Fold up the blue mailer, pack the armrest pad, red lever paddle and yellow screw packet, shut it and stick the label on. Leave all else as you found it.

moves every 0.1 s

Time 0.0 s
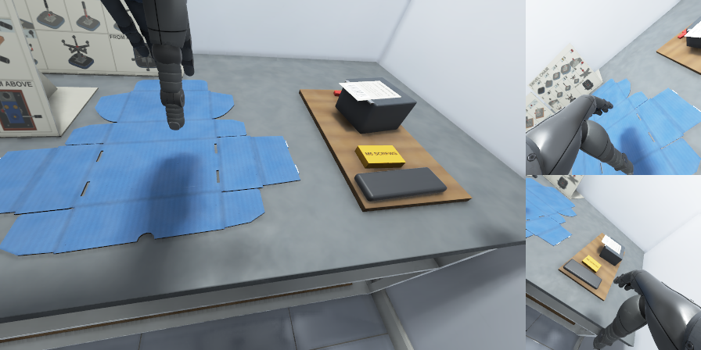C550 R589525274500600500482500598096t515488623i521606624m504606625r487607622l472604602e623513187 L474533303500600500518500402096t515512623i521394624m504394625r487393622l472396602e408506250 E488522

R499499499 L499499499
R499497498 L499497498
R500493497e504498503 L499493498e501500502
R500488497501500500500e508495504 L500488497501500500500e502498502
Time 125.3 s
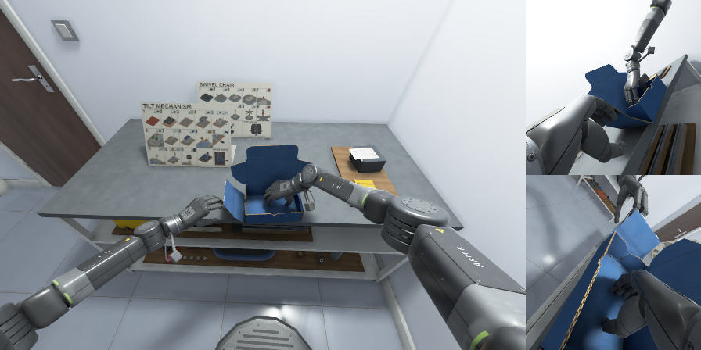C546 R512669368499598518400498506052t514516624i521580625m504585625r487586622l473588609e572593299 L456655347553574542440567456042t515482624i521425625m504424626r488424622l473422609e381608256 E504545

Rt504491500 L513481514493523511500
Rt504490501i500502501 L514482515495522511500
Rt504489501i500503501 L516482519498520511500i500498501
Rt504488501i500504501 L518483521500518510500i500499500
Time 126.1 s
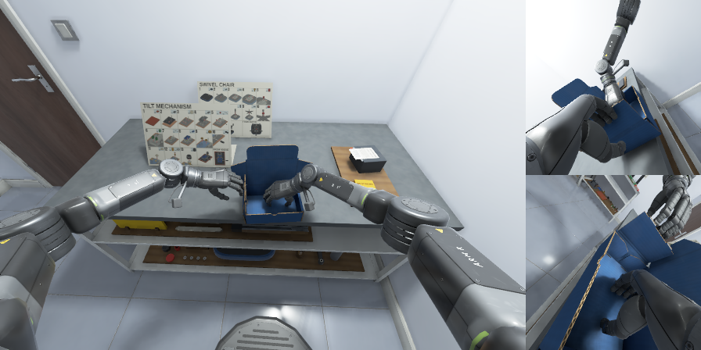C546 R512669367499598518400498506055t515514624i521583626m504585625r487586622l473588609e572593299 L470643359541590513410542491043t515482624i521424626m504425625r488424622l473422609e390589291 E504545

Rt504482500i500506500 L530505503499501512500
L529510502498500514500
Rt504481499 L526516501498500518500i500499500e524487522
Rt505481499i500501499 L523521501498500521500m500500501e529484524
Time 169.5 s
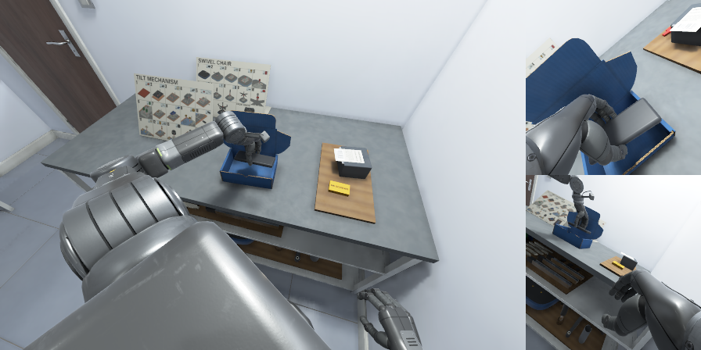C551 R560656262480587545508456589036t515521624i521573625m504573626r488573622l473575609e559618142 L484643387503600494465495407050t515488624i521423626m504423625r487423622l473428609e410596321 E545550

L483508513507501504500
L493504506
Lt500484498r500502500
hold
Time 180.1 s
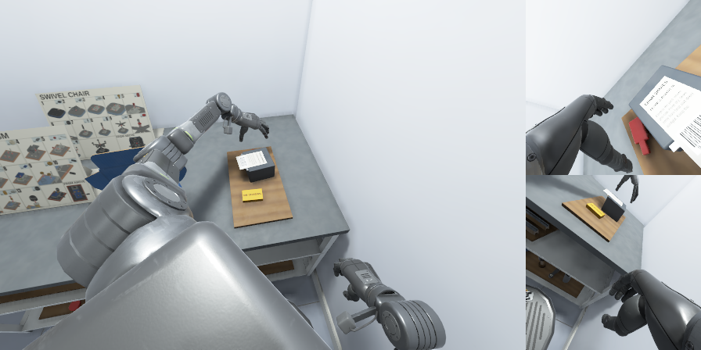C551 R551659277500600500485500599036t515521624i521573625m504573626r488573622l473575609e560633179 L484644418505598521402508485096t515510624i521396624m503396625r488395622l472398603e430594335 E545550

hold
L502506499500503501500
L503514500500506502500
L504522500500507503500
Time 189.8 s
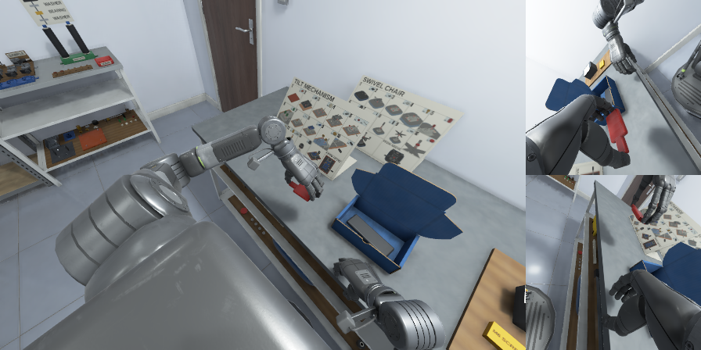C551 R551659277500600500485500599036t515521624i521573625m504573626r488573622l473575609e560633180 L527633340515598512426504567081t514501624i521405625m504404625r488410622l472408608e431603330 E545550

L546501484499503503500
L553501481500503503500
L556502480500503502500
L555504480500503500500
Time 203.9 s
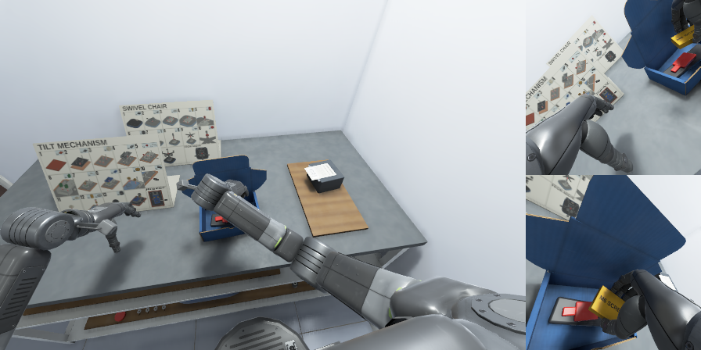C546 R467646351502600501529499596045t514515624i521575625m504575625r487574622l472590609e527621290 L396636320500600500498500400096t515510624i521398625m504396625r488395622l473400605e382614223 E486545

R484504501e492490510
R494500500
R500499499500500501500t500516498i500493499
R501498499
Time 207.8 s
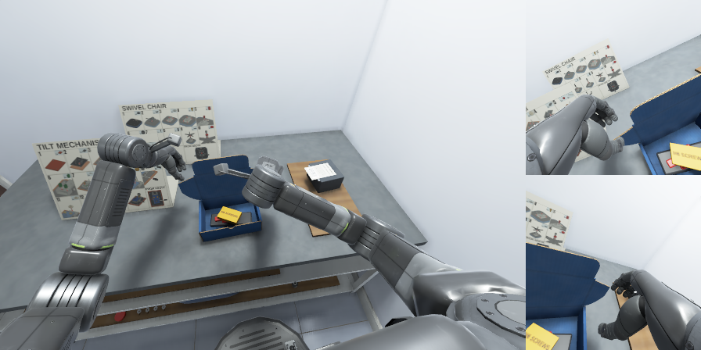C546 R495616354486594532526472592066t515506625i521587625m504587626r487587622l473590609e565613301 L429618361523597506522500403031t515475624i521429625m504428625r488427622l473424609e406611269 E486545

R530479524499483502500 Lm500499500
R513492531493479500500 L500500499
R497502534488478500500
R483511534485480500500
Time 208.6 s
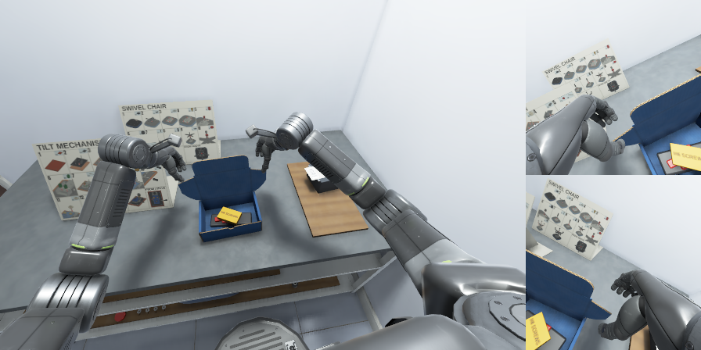C546 R494617375476597496479498598066t515506625i521587625m504587626r487587622l472590609e571601309 L429618361523597506522500403036t515479624i521428625m504428625r488427622l473424609e406611268 E486545

hold
hold
hold
hold
hold
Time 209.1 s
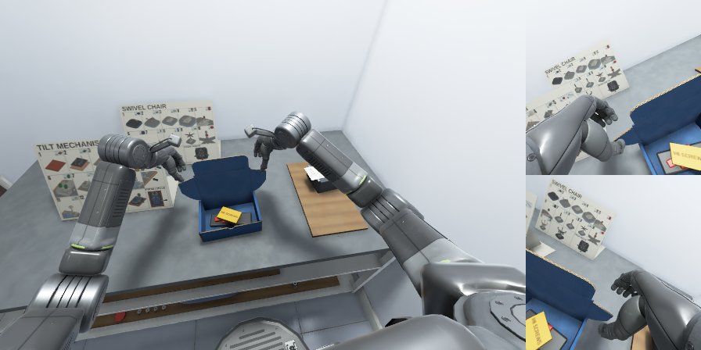C546 R493618376476597495478499598066t515506625i521587625m504587626r487587622l472590609e570601310 L428618361523597506522500403036t515479624i521428625m504428625r488427622l473424609e406611268 E486545

R499500499
R499500498 L500498499
hold
hold
hold
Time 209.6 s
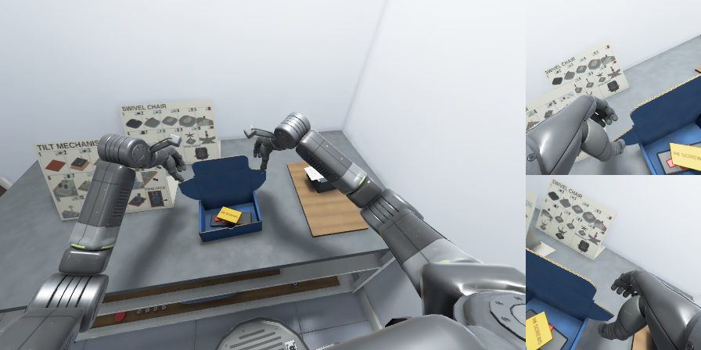C546 R493618375476597495478499598066t515506625i521587625m504587626r487587622l472590609e569601310 L428618361523597506522500403036t515479624i521428625m504428625r488427622l473424609e406611268 E486545

R499502499t500504500i500495500m500495500r500495500l500495500 L500502499t500495500i500505500m500504500r500506500l500504500
R498506499 L501506499
R497512499t500504500m500495500r500495500l500495500 L503512499i500505500m500504500r500506499l500504500
R496515499499500499500t500504500i500495500m500495500r500495500l500495500 L504515500t500496500i500505500m500505500r500506499l500504500
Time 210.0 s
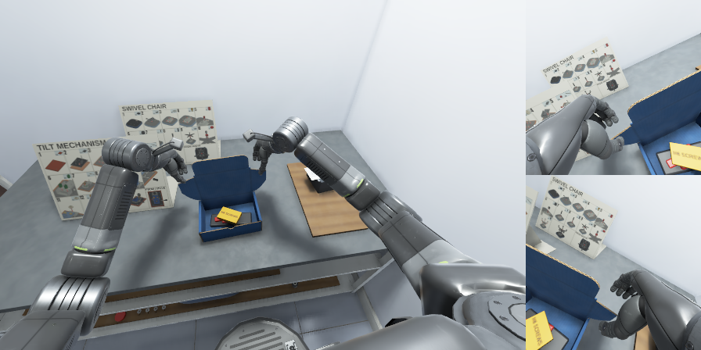C546 R492621375476597495478499598058t515510625i521582625m504582626r487582622l472584609e569602309 L429621361523597506522500403027t515474624i521433625m504431625r488432622l473428609e407612267 E486545

R495517498t500504500i500495500m500494500r500495500l500495500 L504518500i500505500r500506500l500505500
R495516498t500504500i500495500m500494500r500495500l500495500 L504517501499500500500t500496500i500505500m500505500l500505500
R496515498t500504500i500495500m500494500r500495500l500495500 L503515500t500496500i500505500m500505500r500504500l500505500
R497511499t500504500i500495500m500494500r500495500l500495500 L503511500t500496500i500505500m500505500r500505500l500505500
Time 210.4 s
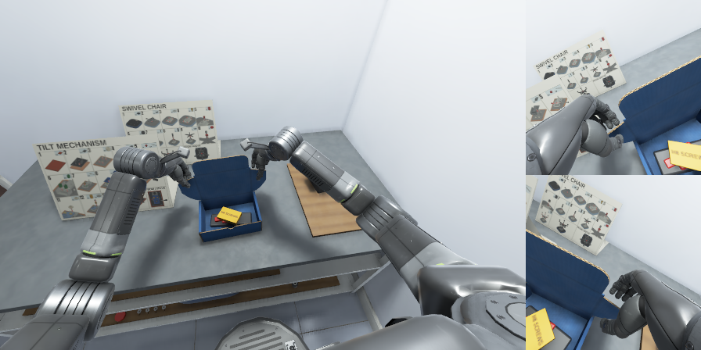C546 R490629375477597494478500598045t515515625i521576626m504574626r487576622l472577609e567605308 L431629362523597504522499403016t515470624i521439625m504438625r488439622l473435609e408614266 E486545

R498505499t500504500i500495500m500494500r500494500l500495500 L502506499t500496500i500505500m500505500r500505500l500505500
R499501499t500505500i500495500m500494500r500494500l500495500 Lt500496500i500505500m500505500r500505500l500506500
Rt500505500i500495500m500494500r500494500l500495500 Lt500496500i500505500m500505500r500505500l500506500
Rt500505500i500495500m500494500r500494500l500495500 Lt499496500i500506500m500505500r500505500l500506500
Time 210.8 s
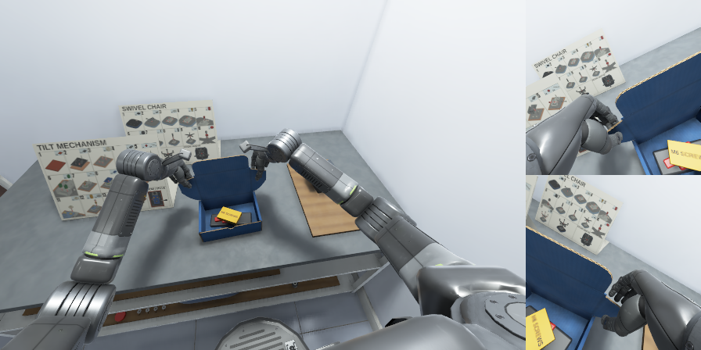C546 R489630375477597494478500598033t515520625i521569626m504567626r487568622l472571609e567606307 L431630362523597505522499403005t516465624i521445626m504444625r488445622l473442610e409615265 E486545

Rt500505500i500494500m500494500r500494500l500495500 Lt499496500i500505500m500505500r500505500l500506500
Rt500505500i500494500m500494500r500494500l500495500 Lt500496500m500505500r500503500
Rt500505500i500494500m500494500r500494500l500495500 Lt500499500m499500500r500503500l500504500
Rt500506500i500494500m500494500r500494500l500495500 Lt501492497i500505498m500500499r500502499l500505500
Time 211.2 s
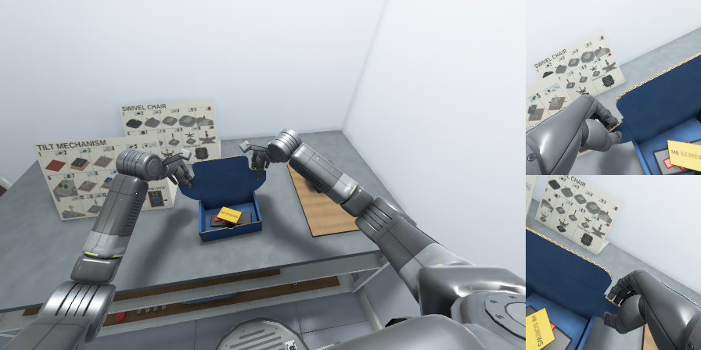C546 R489630375477597494478500598020t515526625i521562626m504559626r487561622l472564609e567606307 L431630362523597505522499403001t515464625i521448626m504447625r487449622l473448610e409615265 E486545

Rt500506500i500494500m500494500r500494500l500494500 Lt501486495i499508497m500502498r500503499
Rt500506500i500494500m500494500r500494500l500495500 Lt502482493i499510496m501503498
Rt500506500i500494500m500494500r500494499l500494500
Rt500506500i500494500r500495499l501494500 Li499511496m500504499r501503498
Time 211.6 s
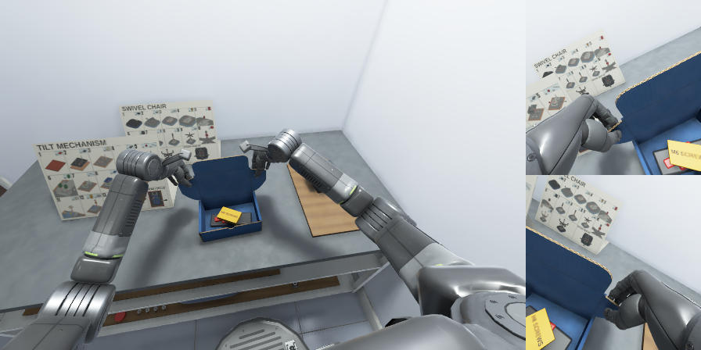C546 R489630375477597494478500598005t515533625i521555626m504553626r487553622l472558609e567606307 L431630362523597505522499403000t515462624i521449626m505448624r487449622l473451610e409615265 E486545

Rt500506499i500494499m500497499l501494500 Lr501504498
Rt500506500m500499499r500498500 Lm500503499
Rt500502500i500498500m500498499r500498500l500497500 Lr500502499
Rt500508498i500496499m501496499r500495500l500496500 L500499499501500500500
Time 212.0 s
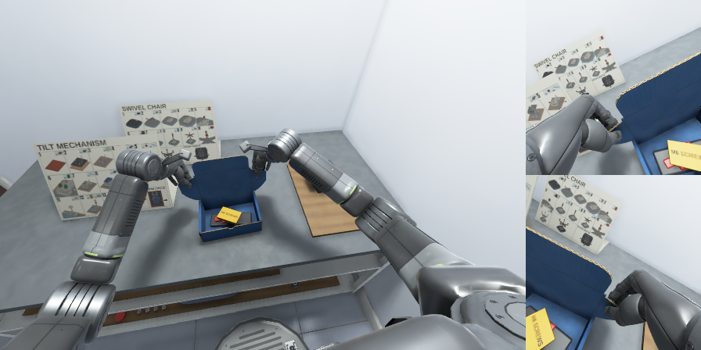C546 R489630375476597494478500598001t515536625i521552626m503552626r487551622l473552609e567606307 L431630362523597505522499403000t515462624i520449626m504449625r487450622l473451610e409615265 E486545

Rt501514495i499492497m501494498r500496500
Rt502518493i499490496m501494497r501497499
Rr501497499
Rt501519493i499490496m500493497
R500499498500501500500
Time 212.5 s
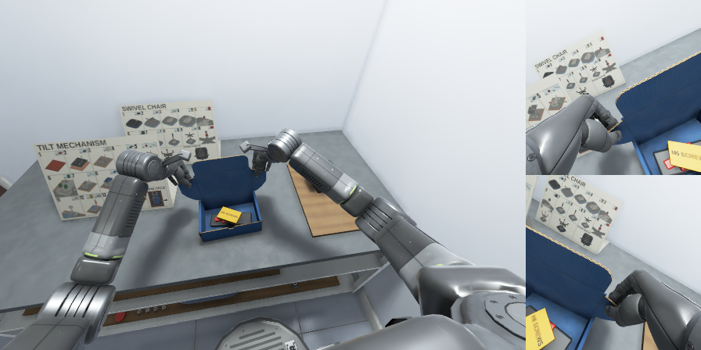C546 R489630375477597494478500597000t516537625i521551626m504550626r487549622l473549609e567606307 L431630362523597505522500402000t515462624i520449626m504449625r487449622l473451610e409615265 E486545

R500499498499505500500 L500499498499496499500
R500499497497510500500 L501499497497490498500
R500499496495516501500 L502499496495483498500
R500499495494522501500e487501503 L502499495494478497500e508498507
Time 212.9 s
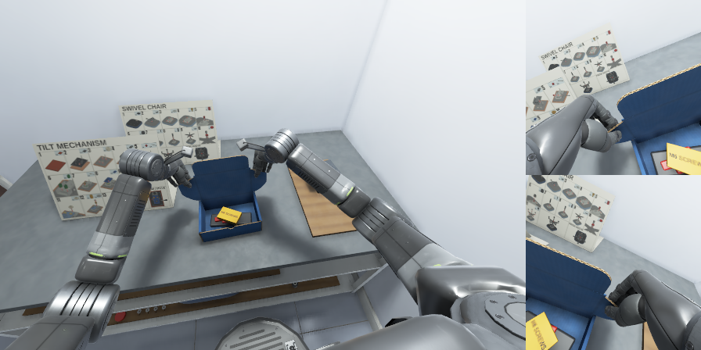C546 R490630374475597494491504600000t515537625i521550625m503550626r487549622l473549609e565607307 L431630361525597505535496407000t515462624i520450626m504449625r487449622l473451610e411616266 E486545

R500499494493525500500 L503499495494475497500e504495508
R499499493493526501500 L504499494494475496500e502494509
R498499492494526503500 L505499493496474495500t502483494i500508497r501504498e499494507
R498500490496526505500 L506499492498474494500e498495504
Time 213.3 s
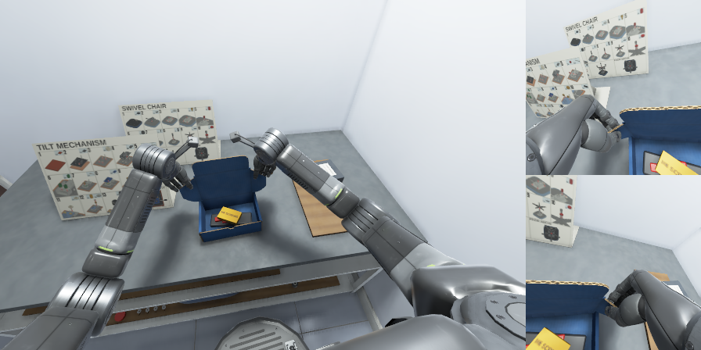C546 R490630372471596495528514595000t515537625i520550625m503550626r487549622l473549609e558608308 L432630359528596507566486426000t514463624i520450625m504448625r487448622l473451610e412614269 E486545

R497500489497526506500 L506500491500474493500e501498502
R497500488498526507500 L507500491501474493500e503500501
R496501488498525507500 L508500491501475492500e504501501
R496501488498526507500 L509501491502474492500e503500502
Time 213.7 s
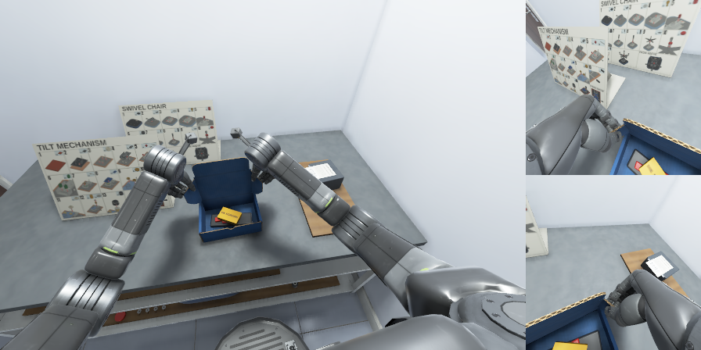C546 R489631369462593504559521578000t515537625i520551626m503549626r488548622l473549609e552612305 L434631356532593519587479455000t514463624i521450625m504449625r487449621l473451610e412614269 E486545

R495501490498525508500e484508494 L509501493502474492500e501498503
R494501491499525509500e489502498 L509500494503475492500t503482494r501501500e500496505
R494501492499525509500e494498502 L509500496503475492500e500495505
R493501492499525509500e494495504 L509501497503475491500e501495506
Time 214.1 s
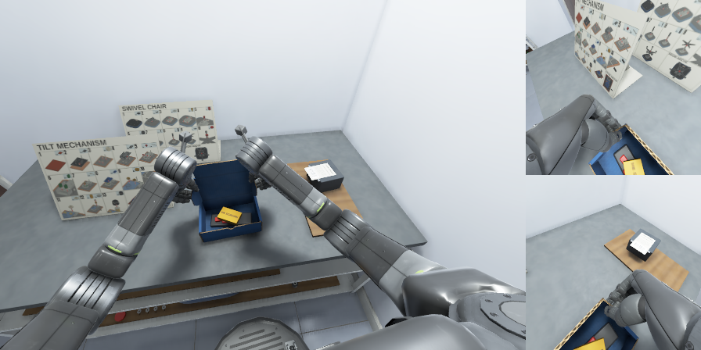C546 R488631366456588519581530550000t516537625i521551626m503550626r488547622l473549609e548613304 L437631354531588536595470489000t515463625i521450626m504449624r488449621l473451610e412612270 E486545

R493501493500524509500e494495505 L509501497504475491500e502495506
R493501493500523509500e494495504 L509500497504477492500e502495506
R493501494499519508500e493498501 L507500498503482493500e501495506
R494500496499512506500 L506500499502488495500e503498504
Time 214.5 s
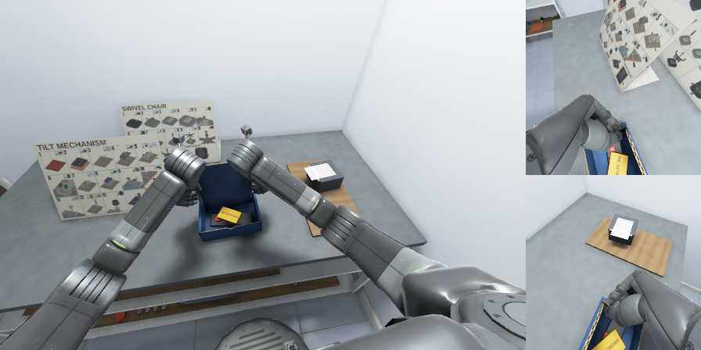C546 R486631364456583534590538521000t516536625i521551626m503550626r488547622l473549609e546611306 L439631354526583549590461519000t515464625i521449626m504448625r488449622l473451610e412610273 E486545

R495500497500506504500 L504499499501494496500
hold
R497499499 L503499500
L503499500501500499500
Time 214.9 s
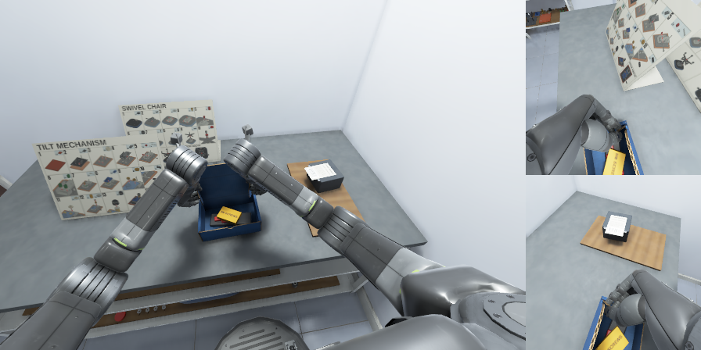C546 R486631364457583537590540515000t516536625i521551626m503551626r488548622l473549609e544612305 L439631354525582551588459524000t515464625i521449626m504448625r488449622l473451610e413610273 E486545

hold
hold
R497499499499498502500t501516495i500492497m501495498 L503499500500502499500t501485495i499507498r500501500
R497499500499497502500t500505498i500497499m500498499r500499500 L502498501500503499500t500495499i500502500m500501500
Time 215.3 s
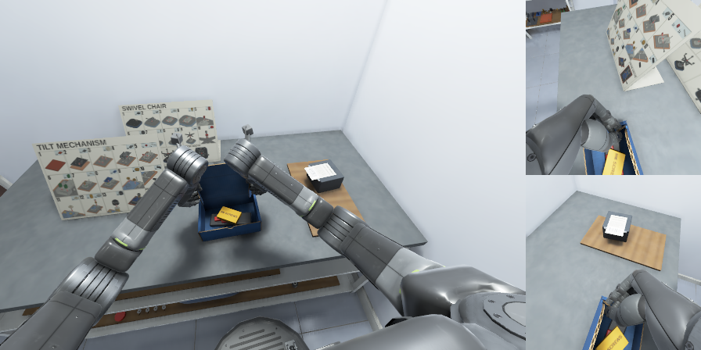C546 R486631364457583536590540516001t516536625i521551626m503551626r488548622l473549609e544611305 L439631354524582551588459524001t515464625i521449626m504448625r488449622l473451610e413610273 E486545

R498498501499495502500t500499500i500501500m500501500r500501500l500501500 L502498501499505499500t500501500i500499500m500499500r500499500l500499500
R498497501498494501500t500499500r500502500l500502500 L501497501499506499500t500502500r500498500l500498500
R499493500498492500500t500499500i499502500m500502500r500503500l500503500e508492507 L500494500498508499500t500502500i500499500m500497500r500497500l500497500
R501489499498489499500t500498500i499502500m500502500r500503500l500503500e514487511 L499489498498510500500t500502500i500497501m500497500r500497500l500497500
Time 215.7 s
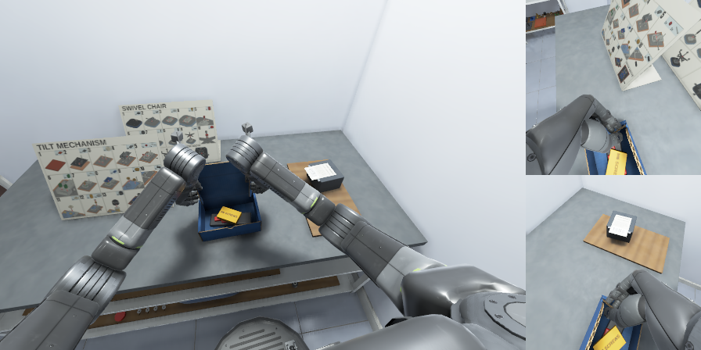C546 R486630364455584531589540521005t516534625i521555627m503553627r487550622l473551609e546610307 L439630354528584547589459519004t515466625i521448626m504446625r488447622l473449610e412609274 E486545

R506482497499485498500t500495500i500506500m500507500r500507500l500507500e518486511 L497482495498514502500t500505500i500492501m500494500r500493500l499493500
R512476496500482496500t500491499i500512498m500512499r500512500l500512500e520487509 L494477492498517503500t500509499i500484498m500489500r500489500l499483500
R522475498501479495500t500487499i501515498m501517498r500517501l500515500e529487507 L483476490498520504500t500512499i500478496m500487500r500483499l500481500
R531480501502478496500t500491499i500512499r500513499e540488503 L473480489500522505500t500508499i500485498m500489500r500486499
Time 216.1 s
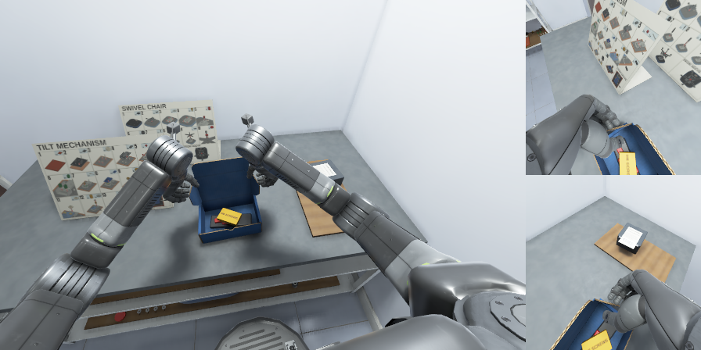C546 R491622363453586519583536543025t516525625i520566625m503565626r487562622l473563609e555604311 L435623351534586537593464498024t515474624i521434626m504435625r488435622l472434610e404605273 E486545

R539484504505476499500t499497500i500506501m501507500r500510499l500509500 L462484489503523502500t500503500i500494500r500492500l500492499
R541488503508475503500i500501501m500501500l500507500 L456486489507523498500i500502501r500499500
R535498499509475507500m500499500 L455490493511523495500
R524507496511476509500t500501500e551509467 L460494498514523494500
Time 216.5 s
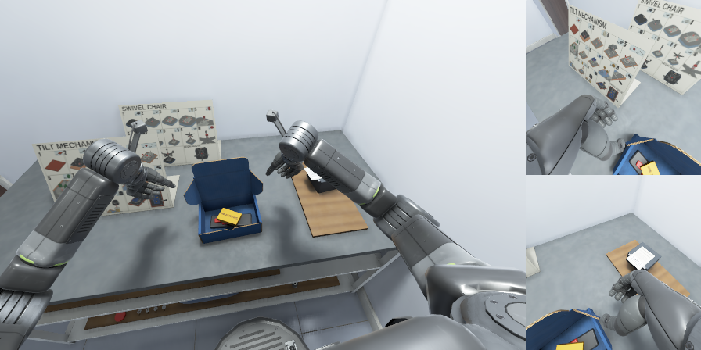C546 R506618364446583509561532573035t515522625i521571626m504572625r487572621l473573609e580602305 L418617347547583531586465464034t515478624i521429625m504429625r488428621l472426609e386602258 E486545

R511518496512479508500 L470501505516522496500
R500525497513481507500 L481508510518520499500
R492529502515482507500 L495518513519518502500e494508475
R488529508517483506500 L506526514519517504500
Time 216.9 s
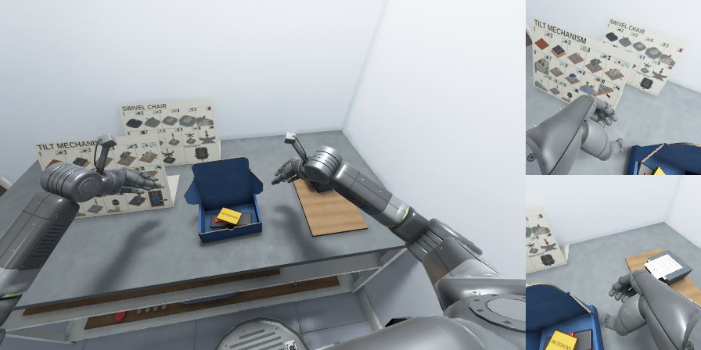C546 R507627364435575506532521592034t515522624i521571626m504571625r487572621l473574609e592607292 L410620351559573535569476432033t515478624i521429625m504429625r488428621l472426609e379604245 E486545

R487524517517485505500 L518532513519515506500
R488518524517487503500 L524535512517514507500
R491511524514491502500 L523530508513510506500
R494505519510495502500 L516520505509506504500
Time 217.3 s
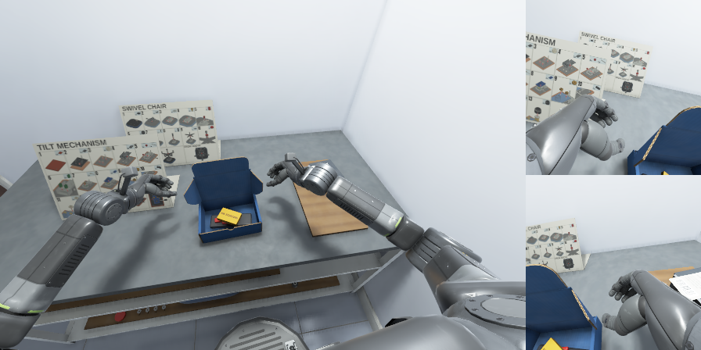C546 R502635372430570510513499599034t515522624i521571626m504571625r487572621l473574609e591610290 L418633356560570539555500416033t515478624i521429625m504429625r488428621l472426609e383611241 E486545

R498500510505498501500 L510510501505503502500
R499499503
L501499499500500500500
hold
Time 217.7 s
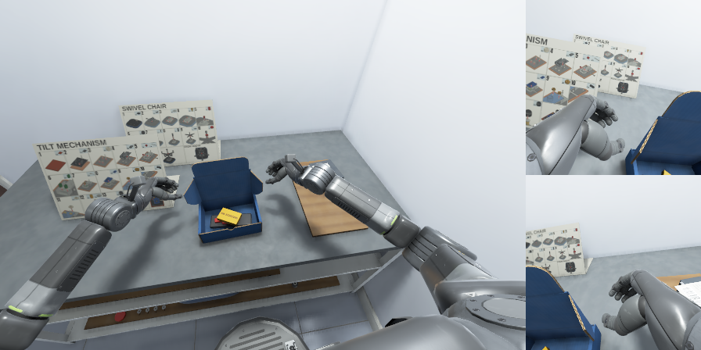C546 R502636375429569511511495599034t515522624i521571626m504571625r487572621l473574609e590610291 L420636357560569541552505415033t515478624i521429625m504429625r488428621l472426609e385613240 E486545

R499499498 L501499500
R495499497500499501500 L506499500500501499500
R491499495500497502500 L511499500501503498500
R484500492500495504500 L519500500502505497500
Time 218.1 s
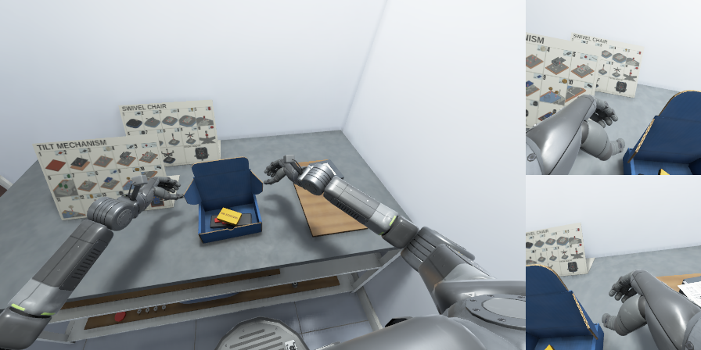C546 R499636374428568510509495599034t515522624i521571626m504571625r487572621l473574609e589611291 L422636357561568540551504414033t515478624i521429625m504429625r488428621l472426609e385613241 E486545

R478500490501493505500 L525500501503507496500
R476500489501493505500 L528500501503508496500
R477500490500493505500 L526500501502507496500
R476500490500494504500 L527500500501505496500
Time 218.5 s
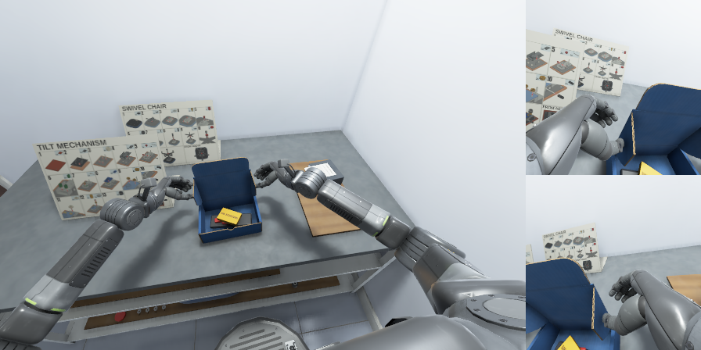C546 R490636370422563503500495600033t514523624i521571626m504571625r487572621l473574609e586612292 L433636358569563535542505409033t514477624i521429625m504429625r488428621l472426609e387614243 E486545

R476499490500496503500 L526500501501504497500
R476499491500498502500t502499500e486506503 L526499502t503502500
R478499493 L523499503501501499500
R482499495t503499500 L518499503
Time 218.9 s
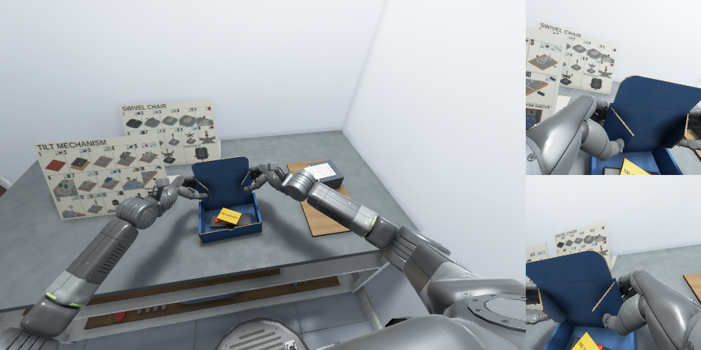C546 R480636367421561500496495600033t514523624i521571626m504571625r487572621l473574609e581614293 L444636359572561533538505408034t514478624i521429625m504429625r488428621l472426609e392617246 E486545

R488499496 L512499502
R494499498r500499500 L507499500t502500500
L502499499
hold
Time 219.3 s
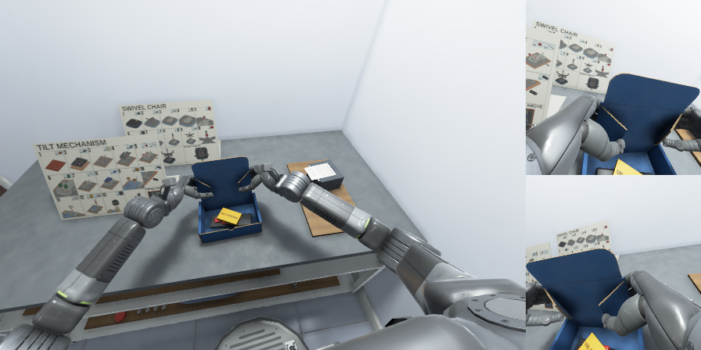C546 R477636366421561500496495600034t515522624i521571626m504571625r487572621l473574609e578616293 L447636360572561533538505408035t515479624i521429625m504429625r488428621l472426609e395618247 E486545

Lt502499501
Rt501499500i500496499m500498500l500498500 Lt500496500i500502500l501501500
R499499500t500499500i500494499m500492500r500501500l500492500 L500499500t500489498i500506499m500502500l501502500
R499499501i500494500m500489500l500489500 L500499502t501482495i500509498m500504499r500502500
R499499502t501504500i501500500m500501500r501500500l500500499 L500499503t501480494i499510497m500505498
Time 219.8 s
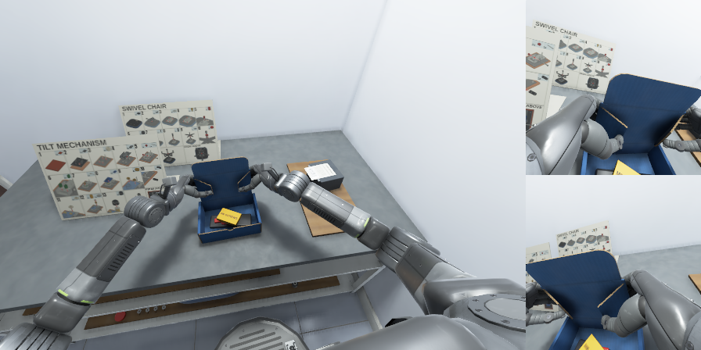C546 R476636367421561500496495600031t515519624i521566625m504564626r487573621l472567610e578616294 L447636360572561533538505408020t516468622i521434624m504432624r488429621l473427609e395618248 E486545

R499499502t501515497i500498499m500503499r500499500l501500500 L499498503t502484496i499510498m500506499r500502500
R499499503t502521495i500494497m501501498r500498500l500499500 L499498503t501492498i500510497r500502500l500501500
R500498504t501513497i500496499m500499499l500499500 L499498503i500510498m500504500
R500498503t501507499i500496500m500497500l500499500 L500498502t500496500i500509498m500504500r500502500
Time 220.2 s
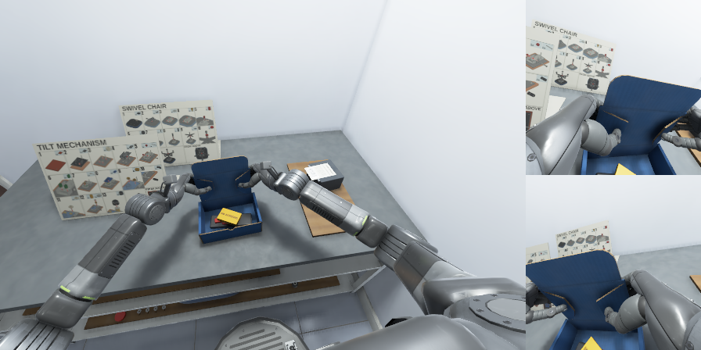C546 R476636368421561500496495600016t516534622i521563624m504567624r488571621l472568609e577615295 L447636362572561533538505408007t517461621i521441623m504437624r488431621l473428609e395617249 E486545

Rt500504500i500496500m500497500r500499500l500498500 L500498501t499501501i500504499m500502500
Rt500506499i500494499m500496500r500499500l500499500 Lt498504502i500501500m500500501
Rt500508498i500493498m500496499r500498500l500499500 Lt499502501i500502500m500500501
Rt500506499l501498500
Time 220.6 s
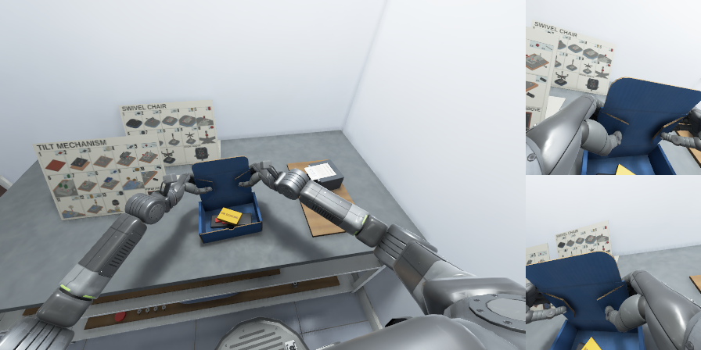C546 R476636369421561500496495600010t515536622i521560624m504562624r488570621l472567609e577615295 L447636362572561533538505408010t515464623i521441624m504438625r488432621l473428609e395617249 E486545

Rt500502500i499496499m500498500l500499500 Lt500498500m500501500
Rt500499501i500498500 Lt500497500m500501500
Rl500499500 Lt500496499i500502500m500502500
Rt500501500i500497500m500499500 Lt500496499i500503500
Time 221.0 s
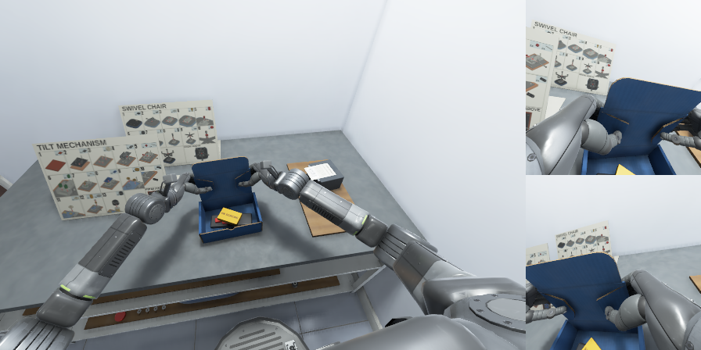C546 R476636369421561500496495600010t515535623i521559624m504561624r488569621l472566609e577615295 L447636362572561533538505408007t515463623i521442624m504440625r488432621l473428609e395617249 E486545

Rt501504499i500496499m500498500r500499500
Rt501506498i499495499l500499500 Lt500498500i500503499
Rt500503499i500498499m500499500 Lt500499500i500501500
R500499498t500499500i500501500m500501500r500501500l500501500 L500500498t500499500i500499500
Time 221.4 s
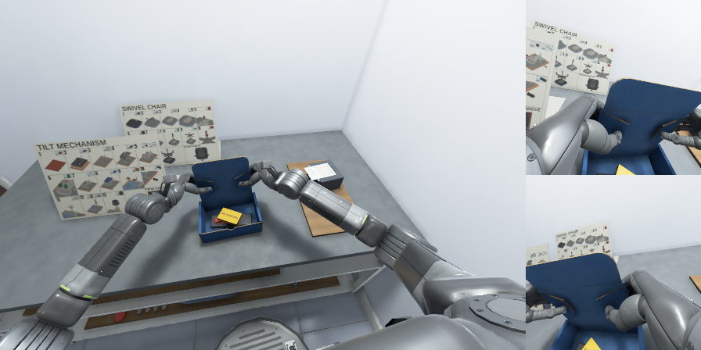C546 R476636369421561500496495600008t515537622i521558624m504561624r488568621l472565609e577615295 L447636362572561533538505408007t515464623i521442625m504440625r488432621l473428609e395617249 E486545

R500499497t500497501i500502500m500502500r500502500l500502500 L501500497t500501500i500498500m500499500r500499500l500499500
R500499496t500497501i500503501m500503500r500503500l500503500 L501499496i500498500m500497500r500498500l500498500
R503500495t500497500i500503500m500503500r500503500l500503500 L500499495t500503500i500498500m500497500r500497500l500497500
R506500496t500497500i500503500m500503500r500503500l500503500 L496499494t500503500i500497500m500497500r500496500l500496500
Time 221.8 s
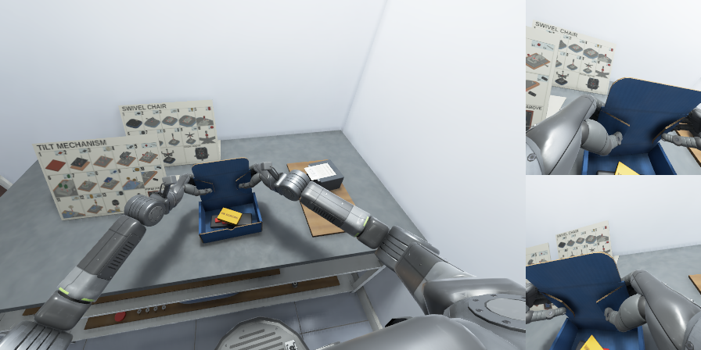C546 R477636367421561500496495600016t515532623i521563625m504565625r488571621l472569610e578615294 L446636361572561533538505408013t515466624i521439625m504437625r488430621l473426609e395618248 E486545

R513499498t500491500i500508500m500507500r500506500l500506500 L490499493t500511500i500490500m500490500r500491500l500493500
R521499500t500490501i500509500m500507500r500503500 L482499491500499501500t500519500i500482499m500488499r500487500l500488500
R529499503500503498500t500490501i500508500m500507500r500501500 L474499490499497502500t500526499i500478499m500482499r500485501l500484499e483492488
R534498505500506496500t501493501i500503500r500497500l500501500 L469498491498495503500t500530498i500481500m500482500r500483500l500484497
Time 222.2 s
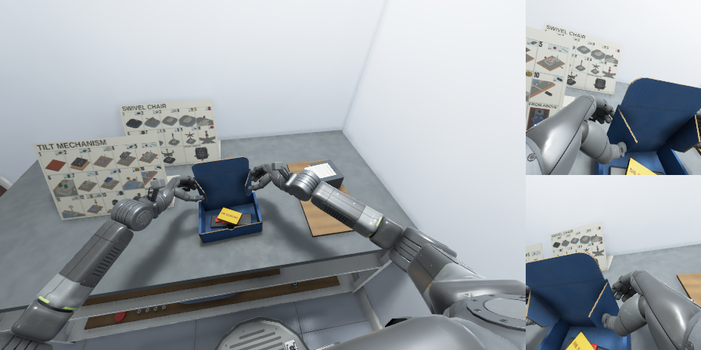C546 R487636368422562502499495600037t515521624i521573625m504573625r488575621l473574610e584613292 L438636357570562535541505409054t515489624i521418624m504421625r488415622l472410609e390616244 E486545

R535491508501508494500t500498500i500500501m501500500r500497500 L465498492497495506500t500520500i500484501m500482501r500482500l500486495
R533483510502508493500t500502500i500498500m500498500 L463499493495497509500t500513501i500489501m500483501r500483500l500490495
R527470510504508492500r500499500e513488502 L464500496493502513500i500490500r500491500l499492496
R519456509506508491500i500499500m500498500e508486509 L467503499491509516500r500496500l499496498
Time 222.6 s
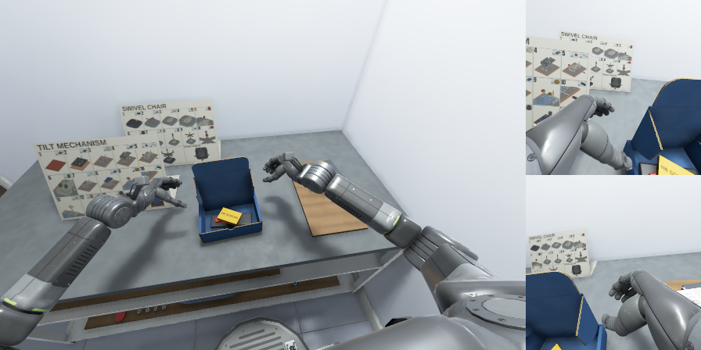C546 R500628373430570514510490599035t515522624i521571625m504572625r488572621l473574610e590610291 L422637355559575530541504409090t515507624i521403625m504401626r488397622l472397603e383610242 E486545

R505447506507506489500e497486518 L474504501490515517500i500496500r500501499l500499500
R490445501506505486500e483486527 L482503503489519517500t500499500r500502500l500502501
R474449496504503485500e468485535 L492502504491521516500r500503500l500503502
R461458491502501484500e455484539 L501503505493523514500l500503502
